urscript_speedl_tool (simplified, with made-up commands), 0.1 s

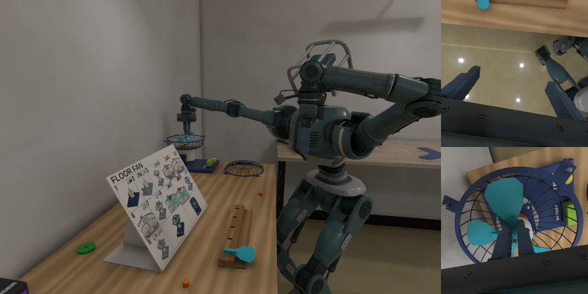R -210 295 1629, 0 100 2, 98 1 -22, 11. L 254 176 773, 0 100 0, 33 0 95, 110. Base. Camera 507, 0 23 97, 100 0 0

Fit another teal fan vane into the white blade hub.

right: speedl(in_tool([-0.004, -0.008, 0.002, 0.00, 0.00, -0.09]), a=5)
right: rq_move(255)
left: speedl(in_tool([0.000, 0.000, 0.000, 0.00, 0.00, 0.00]), a=5)
left: rq_move(0)
set_base([0.000, 0.000, 0.00])
